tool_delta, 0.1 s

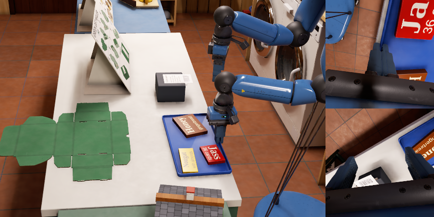R 240 856 1701, 0 100 0, -24 0 -97, 94. L 233 1000 1471, -1 100 0, -99 -1 -15, 4. Base. Camera 1017, 2 51 86, 100 -3 0

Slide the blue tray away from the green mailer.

R500500500 L500474499500500500496
